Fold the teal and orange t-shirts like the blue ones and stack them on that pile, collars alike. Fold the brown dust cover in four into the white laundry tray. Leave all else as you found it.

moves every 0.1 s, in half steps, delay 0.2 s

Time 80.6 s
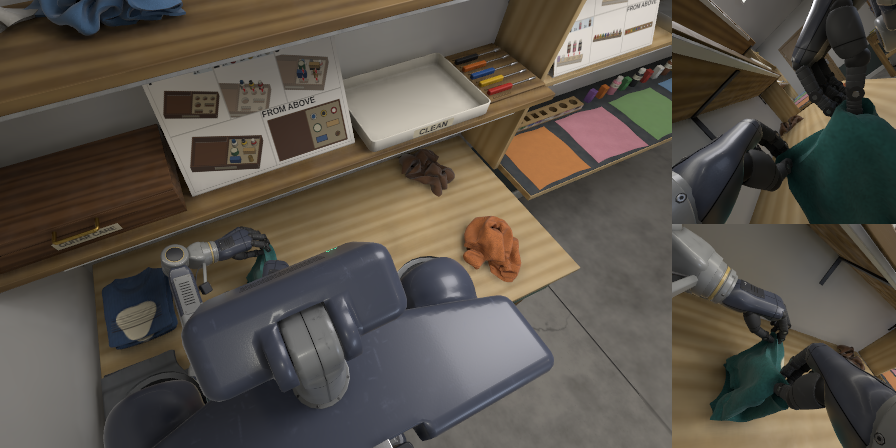C556 R455718352490598514501486599000t518544624i520562627m503556626r487549622l473551609e525716318 L443724381552581529429559462000t517454620i522438626m505439626r488447622l473445609e430710293

R495470482510486502500 L479466479507482490500
R497470483510486502500 L480466477505480494500
R499470484510486502500 L480468477504480495500
R499474484510484502500 L480468476504480495500t503476487
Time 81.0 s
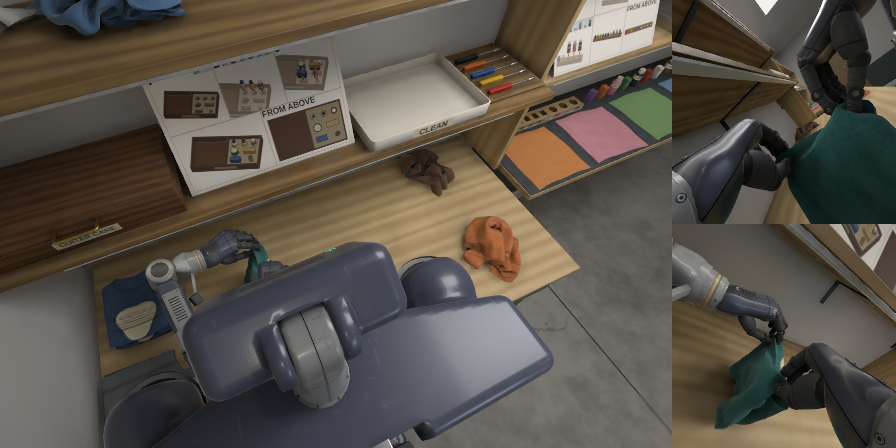C556 R453712349486597520490478597000t518545624i520562627m503556626r487549622l473551609e525716318 L438716376555574539439567458000t517454620i522438626m505439626r488447622l473445609e432713288

R499474484510484502500 L483468475504478495500
R500474485510486502500 L483468475504478495500
R500476485510486502500 L484468473505478494500i498523491m500514494
R502478486512486503500 L483470470505478494500
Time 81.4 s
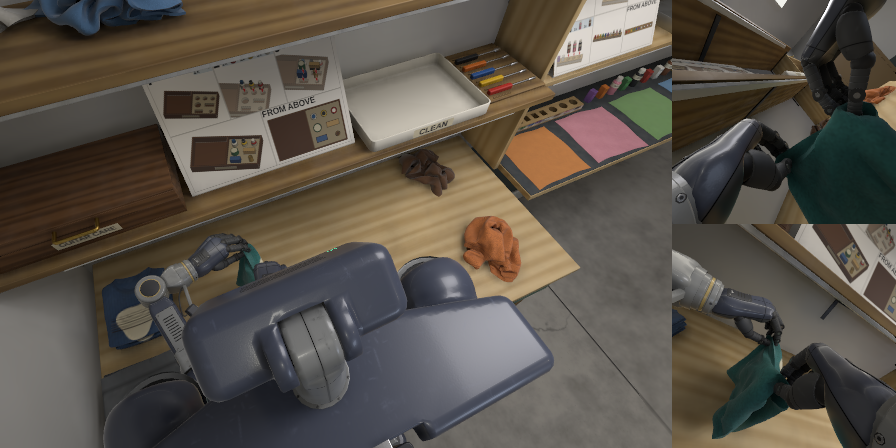C556 R452706347482595526480471594000t519545624i520562627m503556626r487549622l473551609e525716318 L434709371551571549448571452000t517454620i522438626m505439626r488447622l473445609e435716280

R504480486512486503500 L483470470504478495500
R504482486510486502500 L486472474504480495500t504475486m500514494r500501500l500501500
R505486489508488502500 L488476474504482495500
R506490492506490501500 L489480480503486497500t504474486
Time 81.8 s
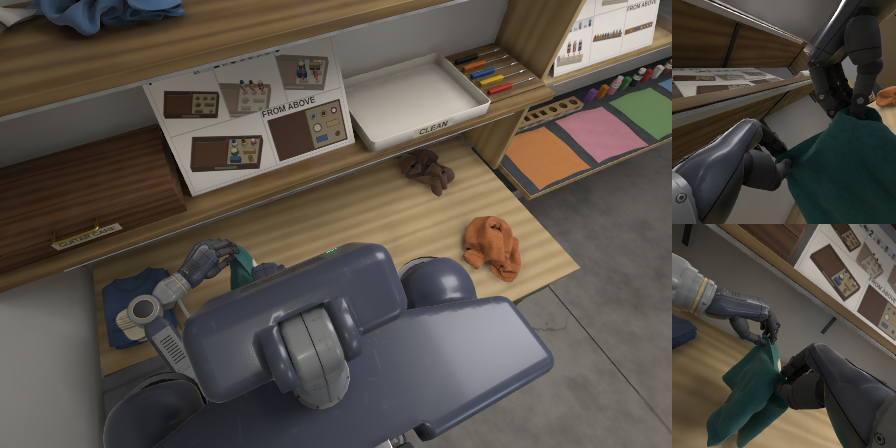C556 R452701344477592532471463588000t519545623i520562627m503556626r487549622l473551609e528717317 L430703365545567559459574447000t515454621i518439626m504439627r488447622l473445609e439717271

R505492494504492500500 L493486486501490498500i502523491
L496492494501494498500m501514493
R503500497502500501500 Li499524490m501515493r500501500l500501500
R503500499 Lt502473485
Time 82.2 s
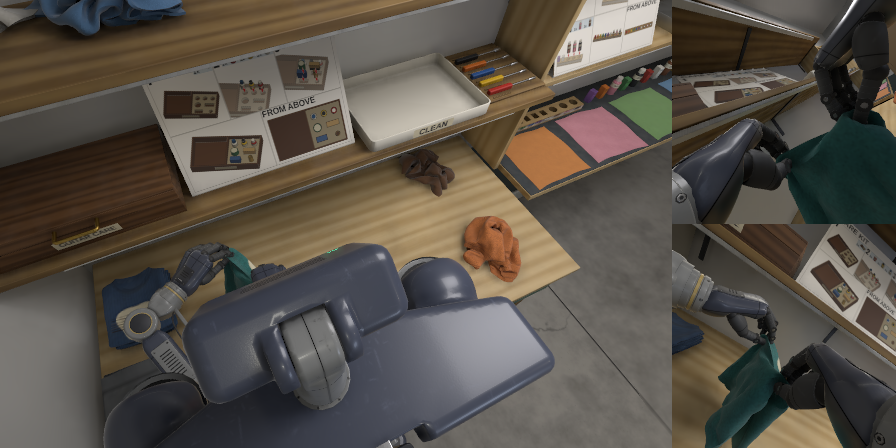C556 R452699343475591534465459584000t519545623i520562627m503556626r487549622l473551609e530717315 L428699361540565564465576445000t517454621i524439626m504440627r488448622l473446609e442718266

Li491520491
Lt501472484i489518492r500501500l500501500
Li492521491m501511495
L501498498t503473485i499524490
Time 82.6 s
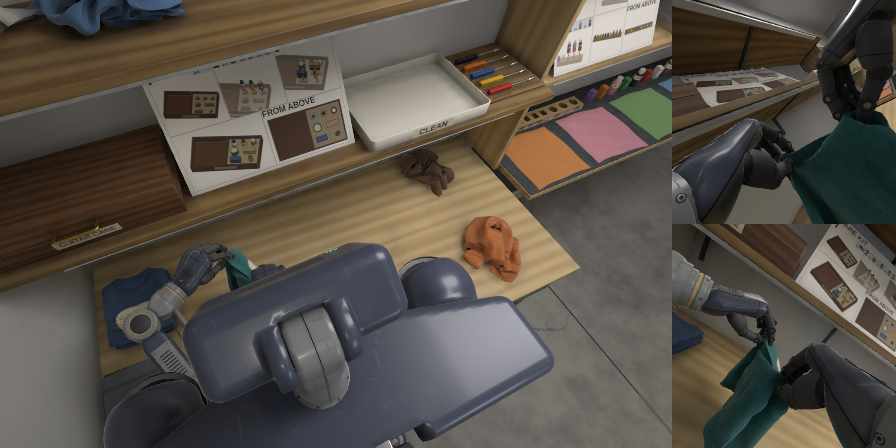C556 R453699343475590534465458584000t519545623i520562627m503556626r487549622l473551609e531717315 L427699361540565565466576445000t518455622i527441626m504444625r488449622l472447609e443718266

hold
hold
Lr500501500
Ll500501500
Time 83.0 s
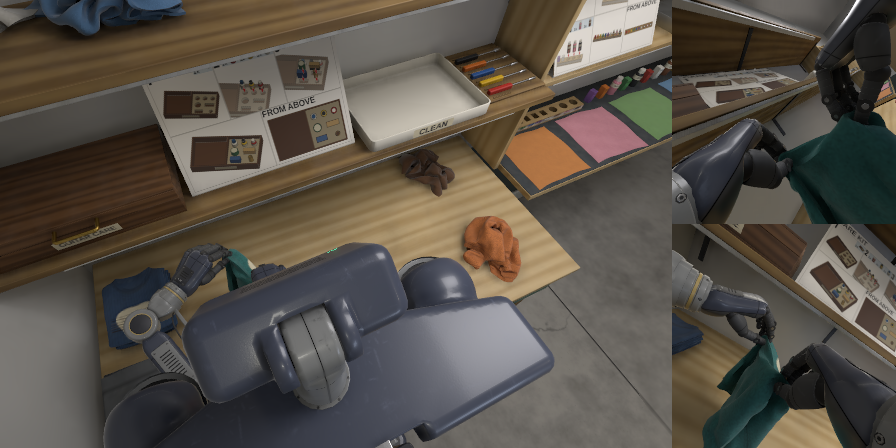C556 R452699343475590535466458584000t519545623i520562627m503556626r487549622l473551609e531717315 L428699361540565565465576445000t517454622i517439626m504446625r488449622l472447609e443718265

hold
hold
Lt502472484
hold
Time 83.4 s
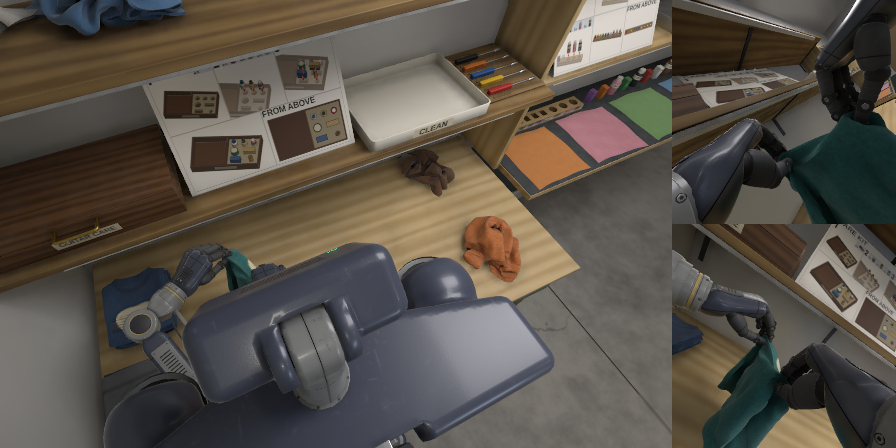C556 R452699343475590535466458584000t519545623i520562627m503556626r487549622l473551609e531717315 L428699361540565565465576445000t518454622i517439626m504446625r488450622l472448609e443718265

hold
hold
hold
hold
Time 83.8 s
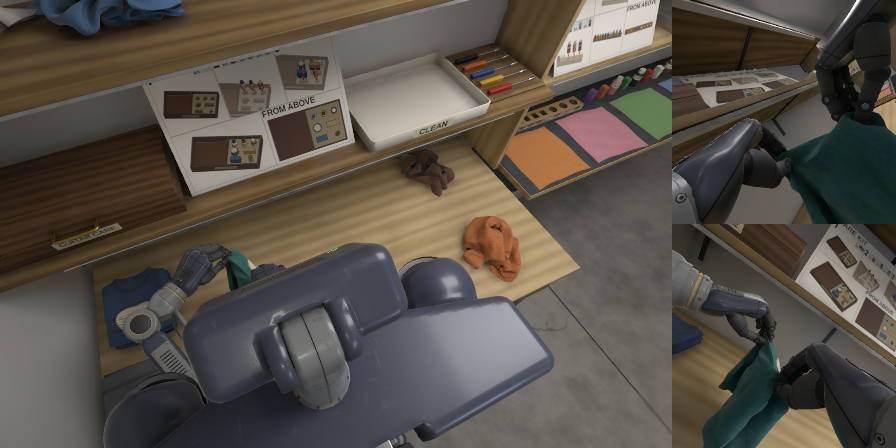C556 R452699343475590535466458584000t519545623i520562627m503556626r487549622l473551609e531717315 L428699361540565565465576445000t518453622i517439626m504445625r488450622l472448609e443718265

hold
hold
hold
hold
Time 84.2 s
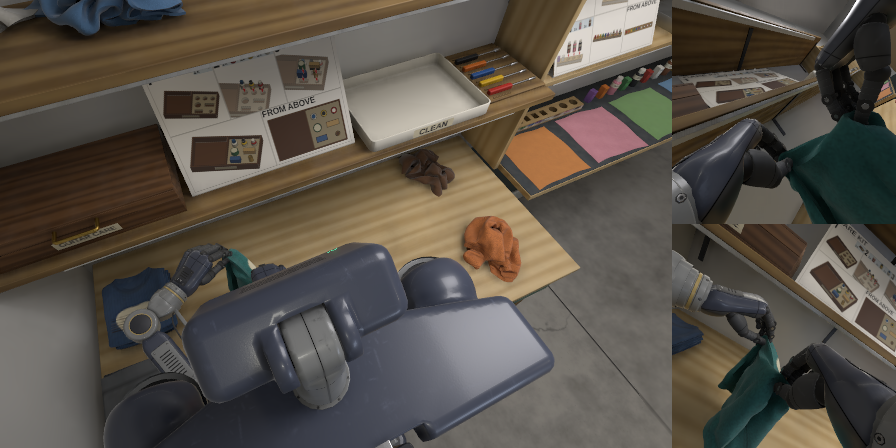C556 R452699343475590535466458584000t519545623i520562627m503556626r487549622l473551609e531717315 L428699361540565565465576445000t518453622i517439626m504445625r488450622l472448609e443718265

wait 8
R502498496502498501500 L498498495500494500500
R502496496503494503500 L494496489503490499500
R503494495506492505500 L491494481504488500500
R501494494508490506500 L488492474504484500500m501510495
R496492494510488507500 L485492471504480500500
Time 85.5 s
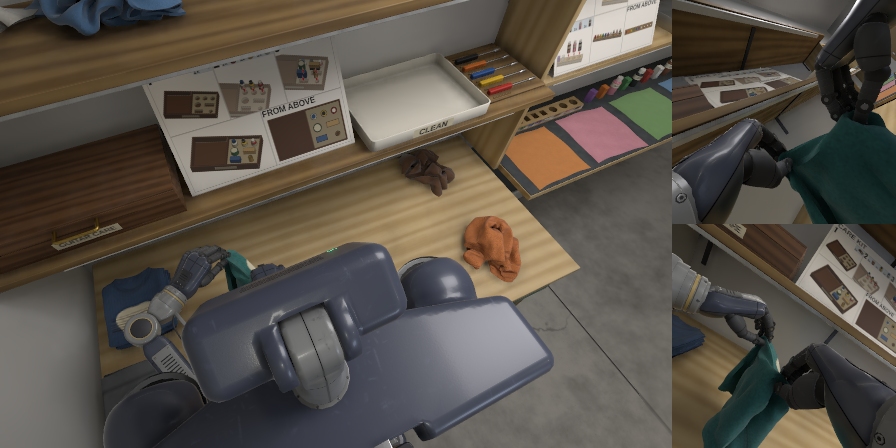C556 R452698343472589535464456582000t519545623i520562627m503556626r487549622l473551609e532717314 L427698360538564567468577445000t518453622i517439626m504445625r488450622l472448609e444718263

R493492492512486508500 L481492469505478498500
R491492491514486508500 L480492467505478498500
R489492491514486508500 L480492467505480498500
R486494492511486509500 L477494468505480498500
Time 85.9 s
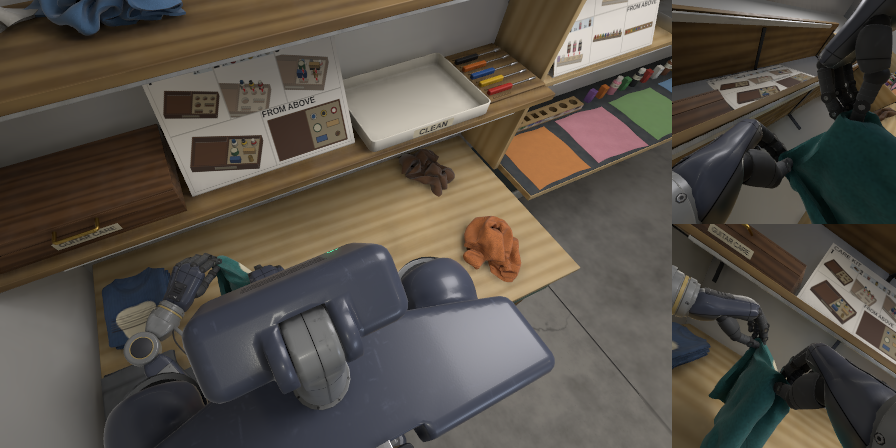C556 R450697342464585539459448575000t519545623i520562627m503556626r487549622l473551609e539718310 L422697353528561574477579443000t518453622i517439626m505445625r488450622l472448609e449717255

R484494491511486509500 L475494469505478498500
R482494492512486508500 L475494469504478500500
R480494491512486508500 L473494468504478500500
R481496489513488510500 L472494470505478498500
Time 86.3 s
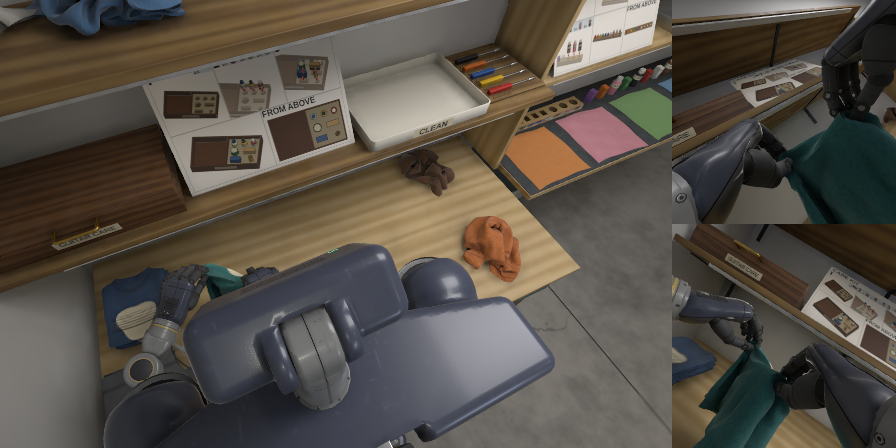C556 R446695340455579542455439565000t520545623i520562627m503556626r487549622l473551609e545717306 L417695347516558580487581443000t518453622i517439626m505445625r488450622l472448609e455715246

R481496489513488510500 L470496471505480498500
R478496490512486508500 L470496471504480500500
R478498490512486508500 L467496472504478500500
R476498489511486509500 L465496471505478498500
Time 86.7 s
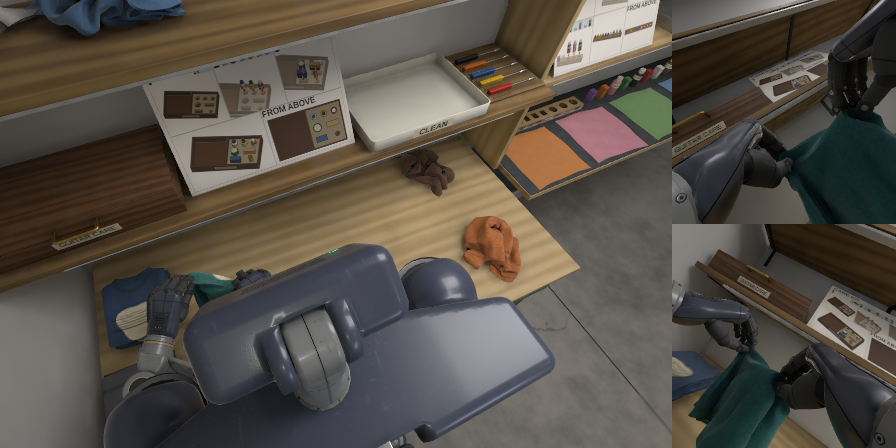C556 R442694338447572544454432556000t520546623i520562627m503556626r487549622l473551609e548717304 L411694341505555583496583445000t518453622i517439626m505445625r488450622l472448609e461712240

R474498490510486511500 L463498470506478501500
R470498493510488511500 L461498471506478501500
R467500496510488511500 L458498472506478501500
R461498500511488514500 L456500471505478503500m500511494
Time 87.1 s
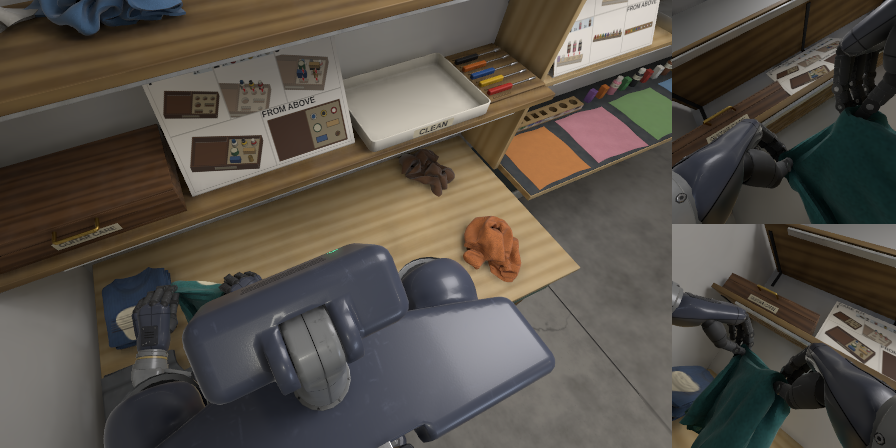C556 R434694336437564544453423544000t520546623i520563627m503556626r487549622l473551609e550717302 L402694334490552585505586449000t518453622i517439626m505445626r488450622l472448609e467709237

R455498501509488513500 L452500469505478503500
R451500502509488513500 L450498470506478501500
R448500503509490513500 L448498469506476501500
R450498503510490511500 L452500471504478502500
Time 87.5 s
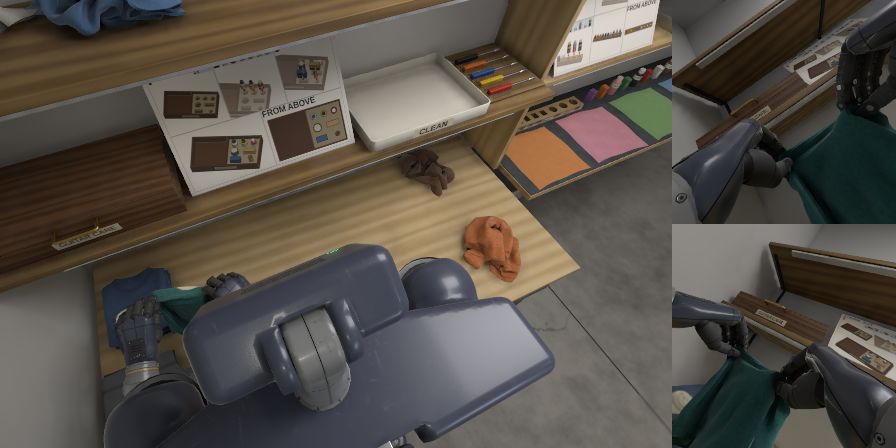C556 R425693335428556542456417535000t520546623i520563627m503556626r487549622l473551609e546717305 L393693328478548585511588453000t518453622i517439626m504446625r488450622l472448609e471708238

R457498502508490510500 L457500474504482502500
R468500503505492509500 L465500480504486502500
R479500503504496506500 L474500486504488502500
R491498505 L484498491
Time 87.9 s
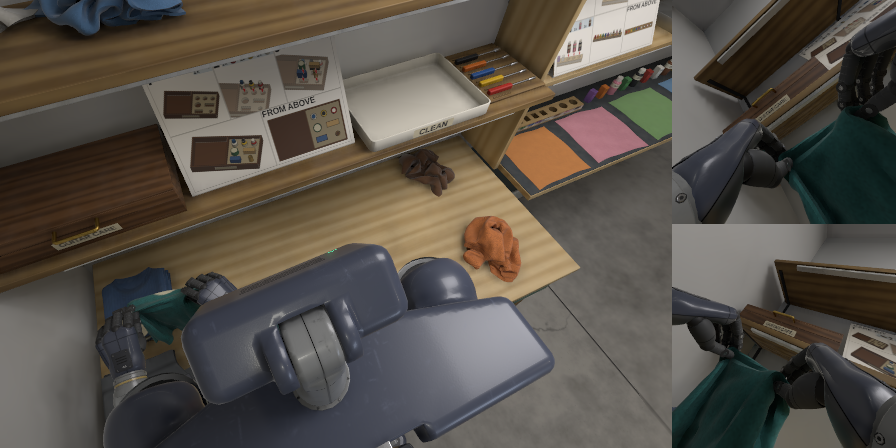C556 R412693335420546538461411525000t521546623i520563627m503555626r487549622l473551609e539718310 L382693322465545582517589459000t517453622i517439626m503446625r488450622l472448609e472708241

hold
hold
hold
hold
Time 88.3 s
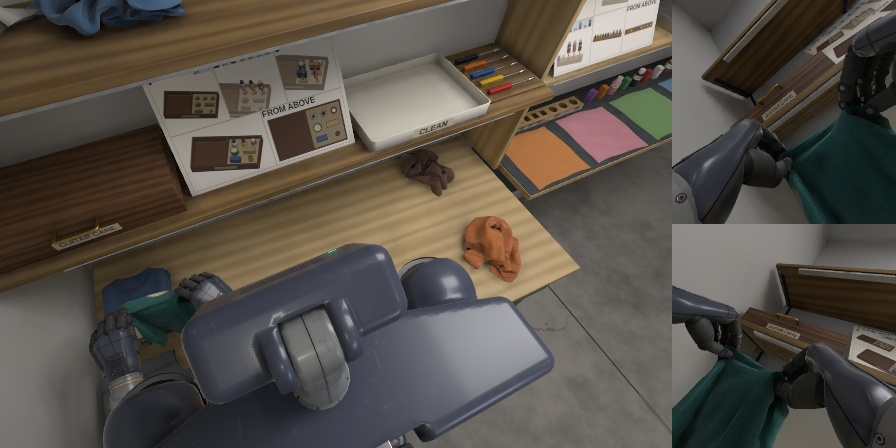C556 R409693335418544538462410523000t521547623i520563627m503555626r487549622l473551609e536718312 L380693321462544581518590460000t518453622i517439626m503446625r488450622l472448609e472709242

hold
hold
hold
hold
hold
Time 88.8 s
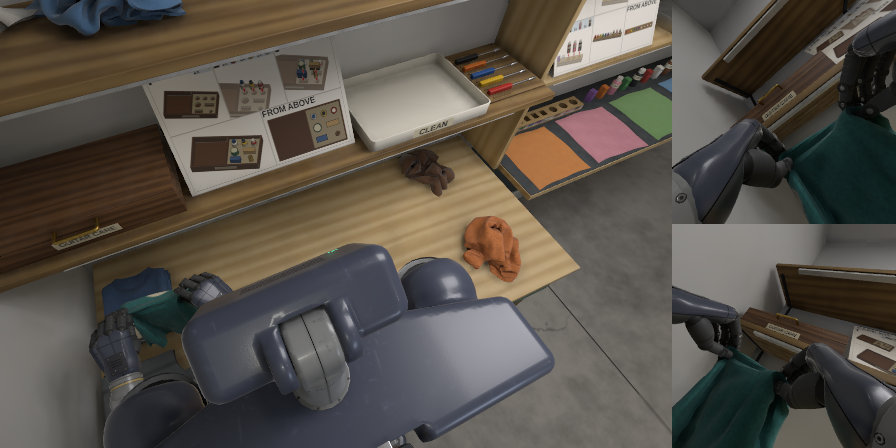C556 R409693335418544538462410523000t521547623i520563627m503555626r487549622l473551609e536718312 L380693321462544581518590460000t518453622i517439626m503446625r488450622l472448609e472709242

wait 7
R505498504
R499498502 L496500498499498497500
R493496501501502503500
R496496500 L496500498
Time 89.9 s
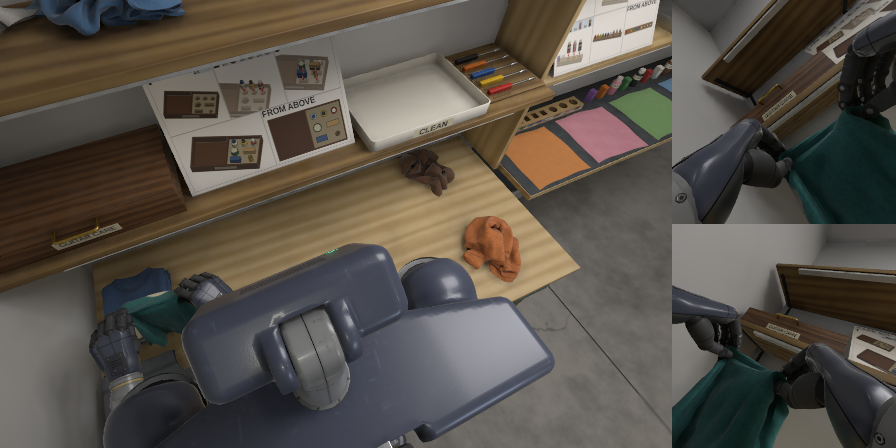C556 R409693335418544538462410523000t521547623i520563627m503555626r487549622l473551609e536718312 L380693321462544581518590460000t518453622i517439626m503446625r488450622l472448609e472709242

hold
hold
hold
hold
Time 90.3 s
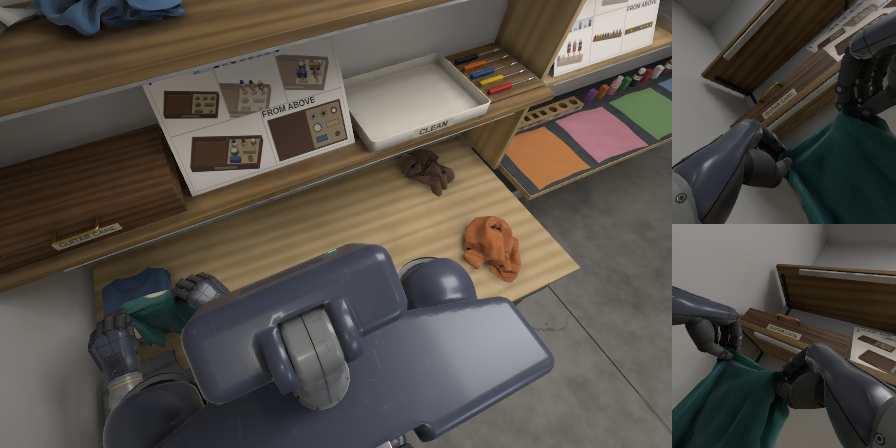C556 R407693335418543538463410523000t521547623i520563627m503555626r487549622l473551609e534718313 L379693321462544581519590460000t517453622i517439626m503446625r488450622l472448609e471709242

hold
B500503500
B500513500
B501528500
B501541500
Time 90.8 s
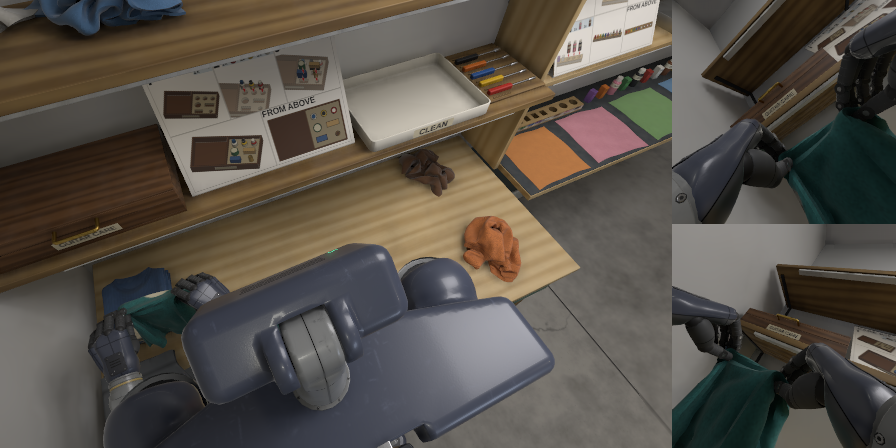C556 R407693335418543538463410523000t521547623i520563627m503555626r487549622l473551609e534718313 L379693321461544581519590460000t517453622i517439626m503446625r488450622l472448609e471709242

B501548500
R493500497 B501549500
B501544499
B500535499
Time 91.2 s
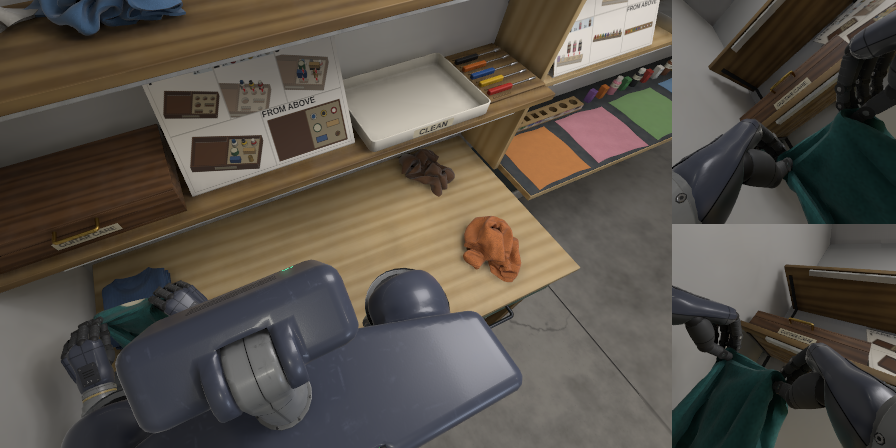C556 R396693330418543538464410523000t521547623i520563627m503555626r487549622l473551609e519718307 L367693316461544581519590460000t517453622i517439626m503446625r488450622l472448609e456709236

B500521500
hold
hold
hold
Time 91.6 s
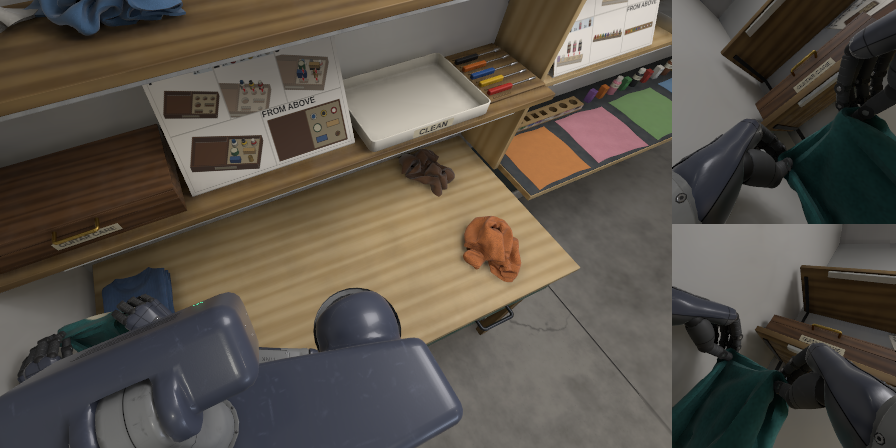C556 R378693322418543538463410523000t521547623i520563627m503555626r487549622l473551609e505718300 L349694308462544581520590460000t517453622i517439626m503446625r488450622l472448609e442709229

hold
hold
hold
hold
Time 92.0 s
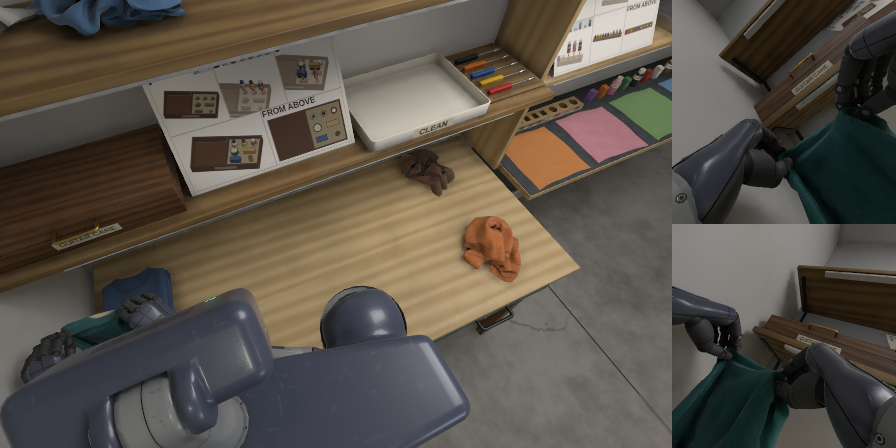C556 R379693322418543538464410523000t521547623i520563627m503555626r487549622l473551609e505718300 L351693309462544581519590460000t517453622i517439626m503446625r488450622l472448609e442709229

hold
hold
R503498499500500500500 L503498499
hold
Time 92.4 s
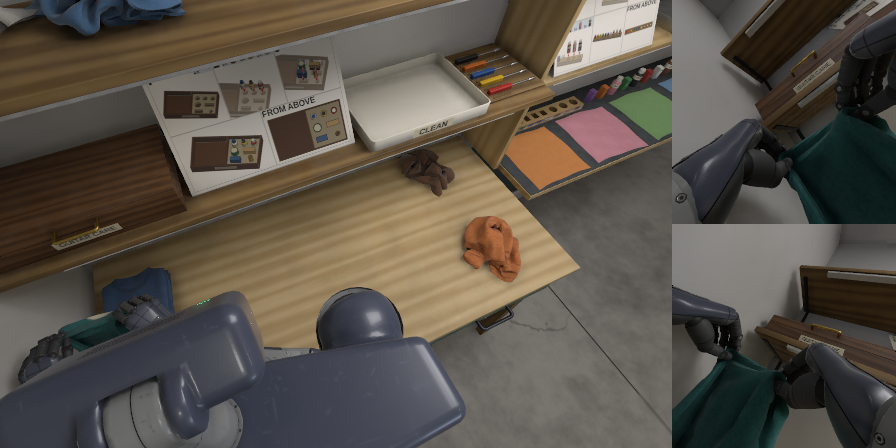C556 R378693322418543538463410523000t521547623i520563627m503555626r487549622l473551609e505718300 L350693308462544581519590460000t517453622i517439626m503446625r488450622l472448609e442709229

hold
hold
hold
hold
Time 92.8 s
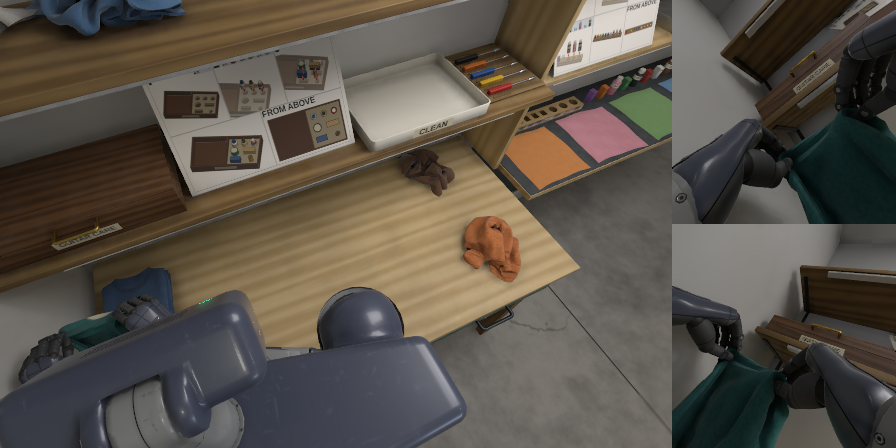C556 R378693321418543538463410523000t521546623i520563627m503555626r487549622l473551609e505718300 L350693308462544581519590460000t517453622i517439626m503446625r488450622l472448609e442709229

hold
hold
hold
hold
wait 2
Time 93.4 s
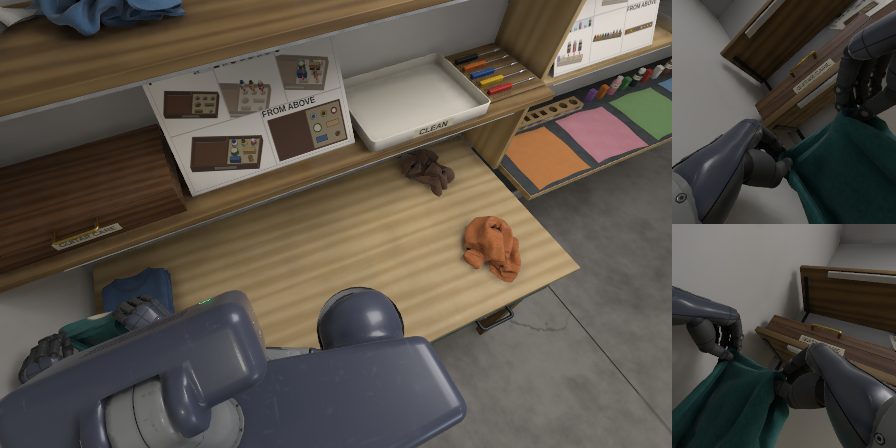C556 R378693321418543538463410523000t521546623i520563627m503555626r487549622l473551609e505718300 L350693308461544581519590460000t517453622i517439626m503446625r488450622l472448609e442709229

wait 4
R502498510501500503500 L500498509502500501500
R497496521503500503500 L496496518504500502500
R492494532504502506500 L491494529507498503500
R488494541505502509500 L487492538509498504500
R486494549505500509500 L485492546508498506500
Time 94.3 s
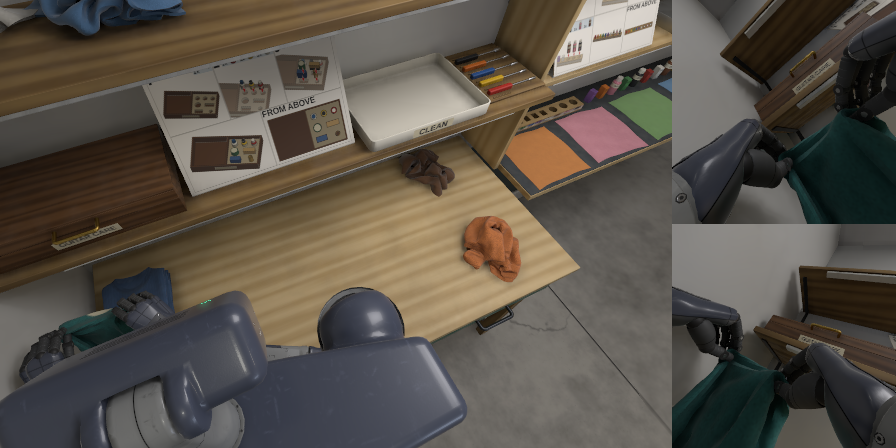C556 R377692324417541538465409522000t521547623i520563627m503555626r487549622l473551609e504717301 L349693311461543582519591462000t517453622i517439626m503446625r488450622l472448609e441709230

R485494552505500509500 L483492552510498507500
R483496552507500510500 L483494552511498505500
R482496553507500510500 L481496551511498505500
R482496553 L479496550506498505500
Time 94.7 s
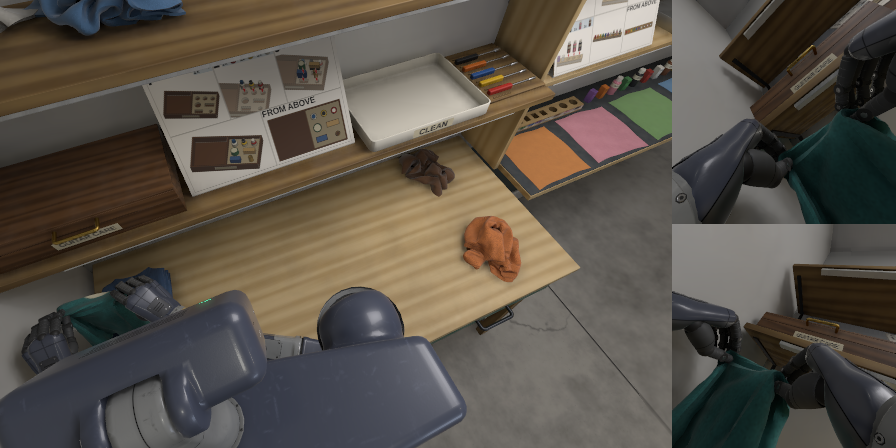C556 R373691334415534540471406518000t521547623i520563627m503555626r487549622l473551609e501717305 L345691321458535584516594469000t517453622i517439626m503446625r488450622l472448609e435713234

R482496553501502503500 L479496550504498502500
R482496553501502503500i500473489 L479496550504498502500
R482496553501500503500 L479496550
R480496553501500503500 L479496550
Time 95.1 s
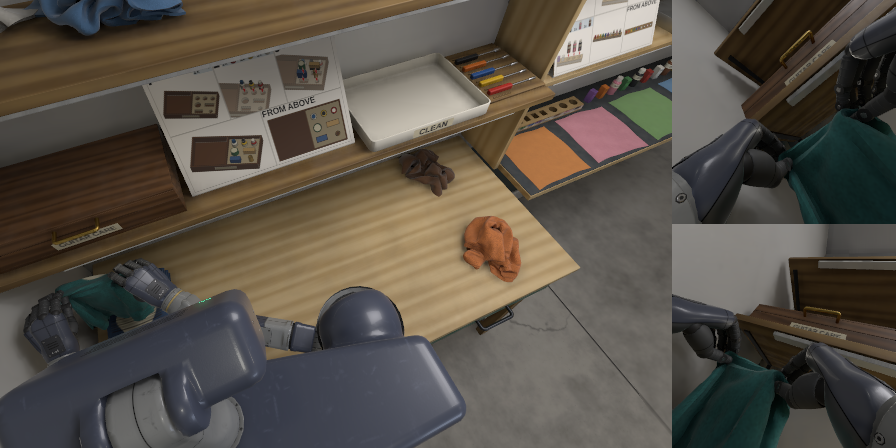C556 R367691345414530541474405516000t521547623i520563627m503555626r487549622l473551609e496715312 L340691332456530585514595473000t517453621i517439626m503446625r488450622l472448609e427716239

R480496553 L478496552502498501500
R482498553501502503500 L478496552
R482498553 L479498550502500501500
R482496553501500503500 L480498548
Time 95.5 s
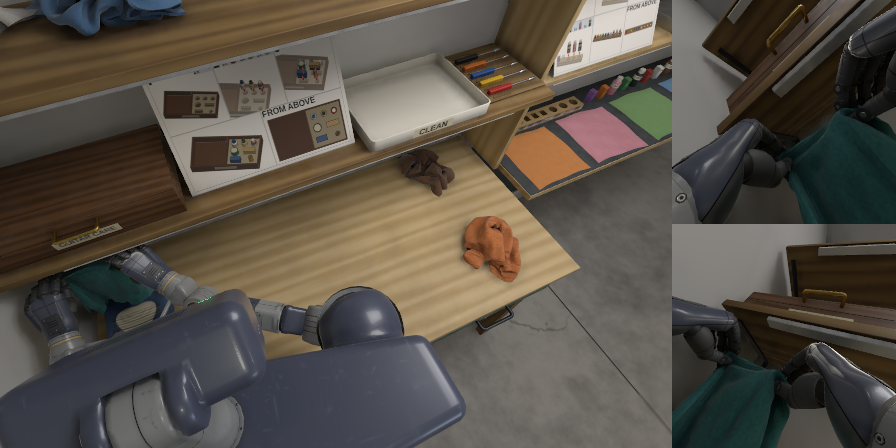C556 R362691357413529541475404515000t521547623i520563627m503555626r487549622l473551609e491711321 L335691344455529585514596474000t517453621i517439626m503446625r488450622l472448609e419718246

R482496553e475470539 L480496548502498501500
R481498555e474468537 L479496550
R482498553500498500500e474464538 L477498549
R482498553e474462538 L477498549
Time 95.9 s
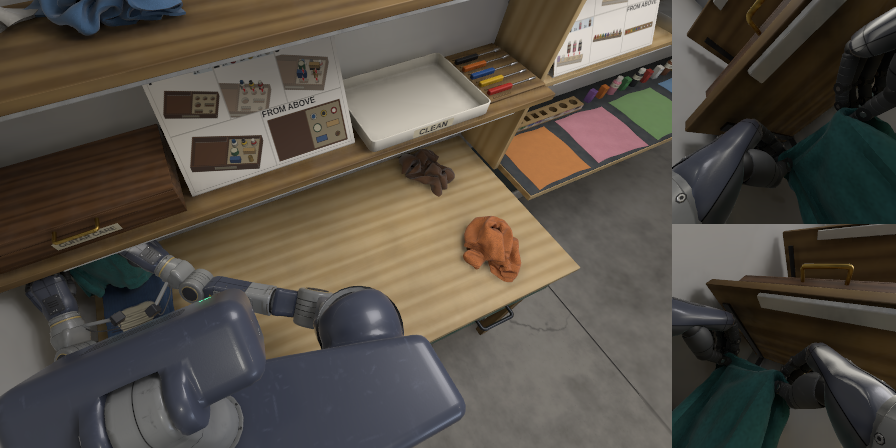C556 R357690366413527541477404515000t521547623i521563627m503555626r487549622l473551609e485705330 L330690354455528585513596475000t517453621i517439626m503446625r488450622l472448609e411718253

R482498553500498500500e470458537 L480498548
R484498550 L482498544
R487496542500498500500 L484496539
R489496528499498502500e475450535 L487496529
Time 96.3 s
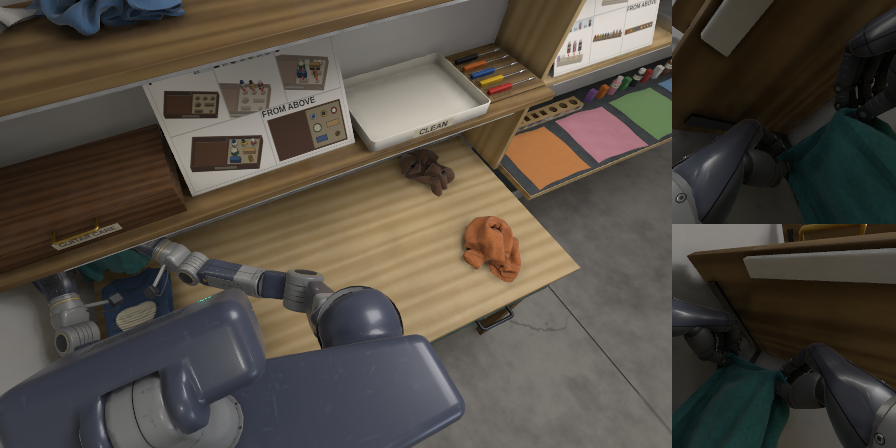C556 R351691379412527539476404514000t521547623i520563627m503555626r487549622l473551609e479697338 L324691366455528585513596475000t517453621i517439626m503446625r488450622l472448609e403716261

R495496524e481442542 L492496518
R504496520e490462526 L498498508
R507498510
R506498501 L501496498
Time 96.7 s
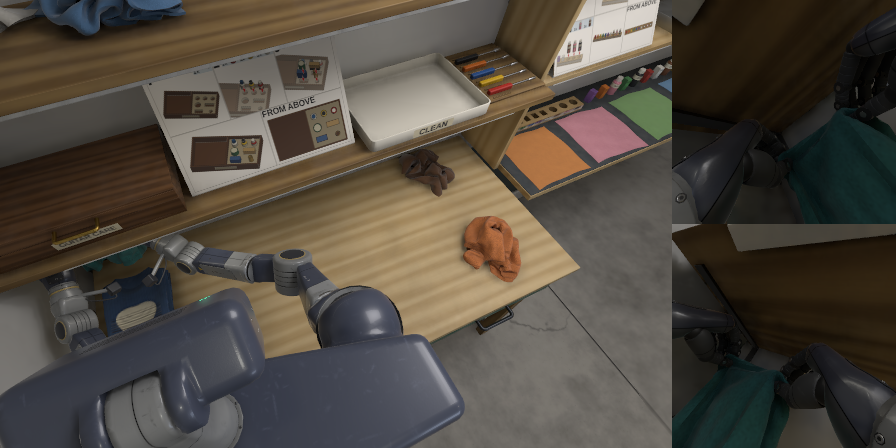C556 R348691385412527538477404514000t521547623i521563627m503555626r487549622l473551609e474686345 L321691372454528585513596475000t517453621i516439626m503446625r488450622l472448609e399715267

hold
hold
hold
hold
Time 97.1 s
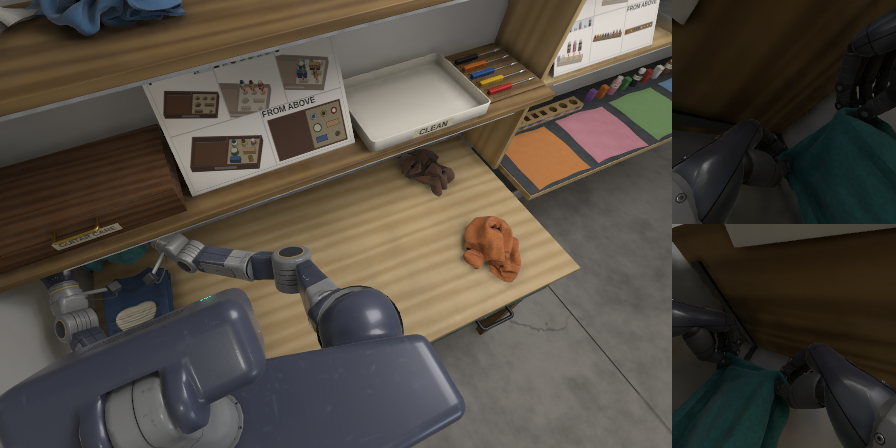C556 R349691386412527538477404514000t521547623i521563627m503555626r487549622l473551609e474685346 L321690373454528585513596475000t517453621i516439626m503446625r488450622l472448609e399714268

hold
hold
L502498496
hold
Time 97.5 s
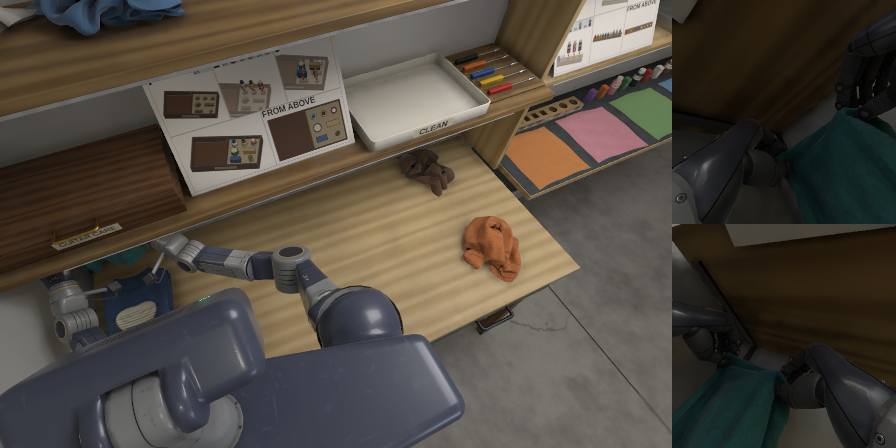C556 R349691386412527538477404514000t521547623i521563627m503555626r487549622l473551609e474685346 L321691373454528585513596475000t517453621i516439626m503446625r488450622l472448609e399714268

hold
hold
hold
hold
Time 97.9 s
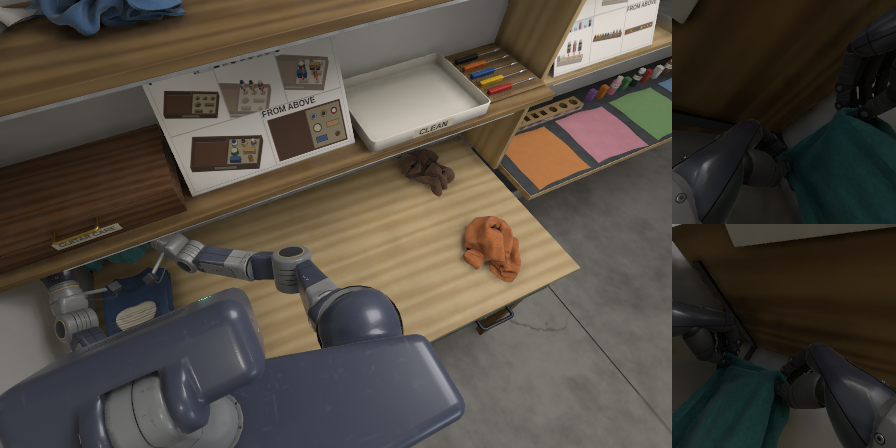C556 R349691386412527538477404514000t521547623i521563627m503555626r487549622l473551609e474685346 L321691373454528585513596475000t517453621i516439626m503446625r488450622l472448609e399714268

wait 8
R506506496501500498500 L503506493
R510514493499500497500 L505514489498500499500
R512522488498500495500 L508522486496500498500
R514528484498502495500 L510528483495500497500
R515534481496502494500 L512534479495500497500
R515536476496500494500 L512534475495500496500
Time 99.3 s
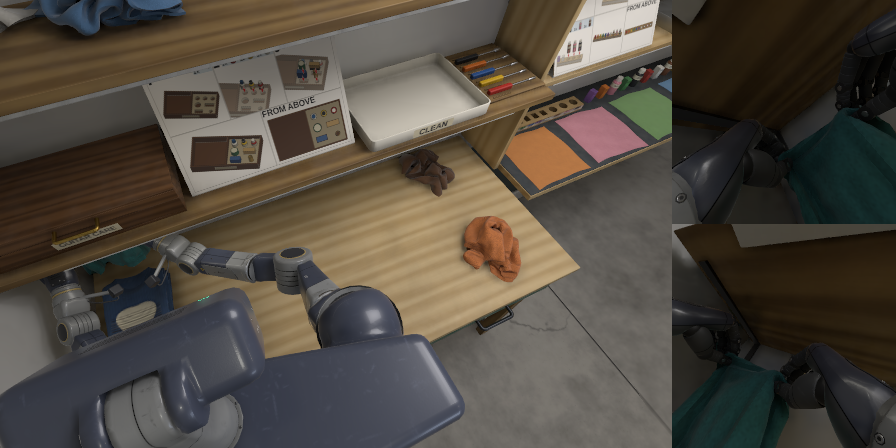C556 R349694384412529538474404514000t521547623i521563627m503555626r487549622l473551609e475686346 L322694371455529584514596474000t517453622i516439626m503446625r488450622l472448609e400715266

R516534474497500492500 L513534473494500495500
R517534473495500491500 L513534471491500496500
R520534472495500491500 L514534469491500496500
R519532469494500493500 L515532467493500497500
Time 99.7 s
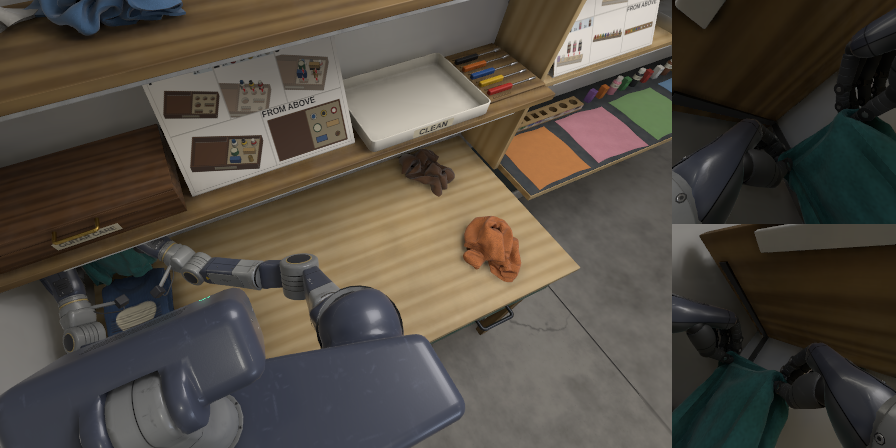C556 R351701380414534538470406517000t521547623i521563627m503555626r487549622l473551609e478691344 L324701367456534583516594470000t517453622i516439626m503446625r488450622l472448609e404716262

R519530469494500493500 L516530465493500497500
R519530467495500491500 L516530465492498494500
R519530467495500491500 L518530466492498494500
R519530467495500491500 L516530465493500497500
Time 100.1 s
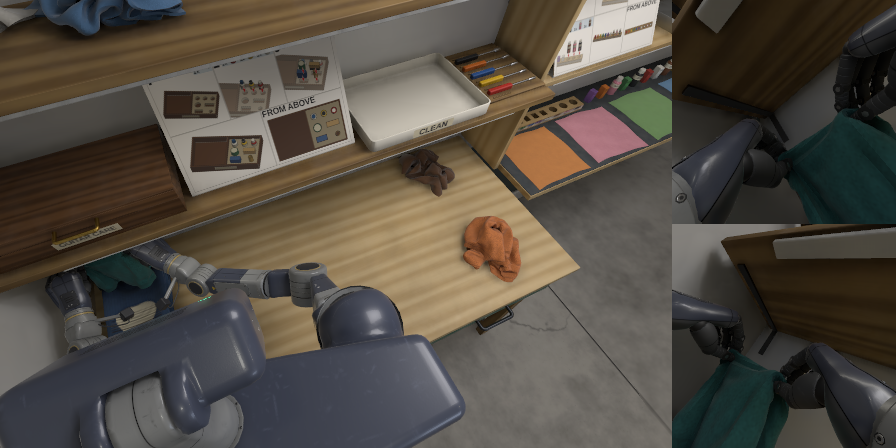C556 R355709374416541536464409520000t521547623i521563627m503555626r487549622l473551609e483696341 L327709361457540581519592464000t517453622i516439626m503446625r488450622l472448609e408717256

R519528467496500494500 L516530465493500497500
R518528466496500494500 L517528464491500496500
R518528466496500494500 L517528464491500496500
R519528467495500491500 L517528464494500495500
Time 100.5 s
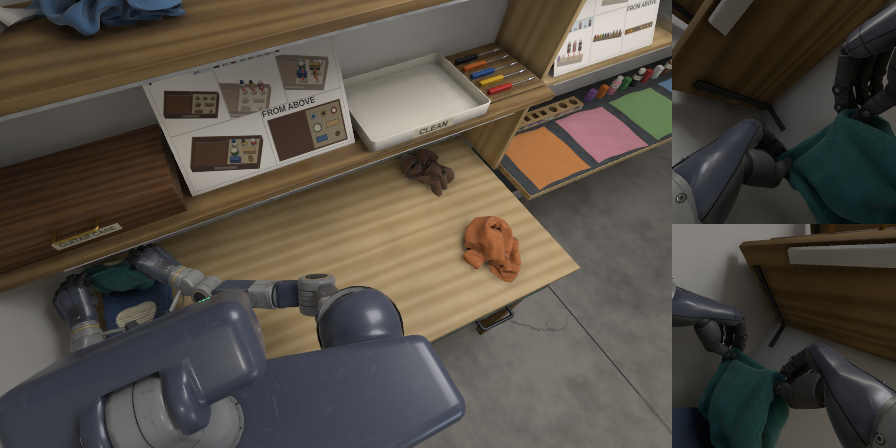C556 R358717366419548534458412523000t521547623i521563627m503555626r487549622l473551609e487701337 L331717353458547578522588458000t517453622i516439626m503446625r488450622l472448609e413718251

R520526465495500491500 L517528464494500495500
R520526465496502494500 L517528464493500497500
R518526464496502494500 L517528464493498497500
R518526466496500494500 L517528464493498497500
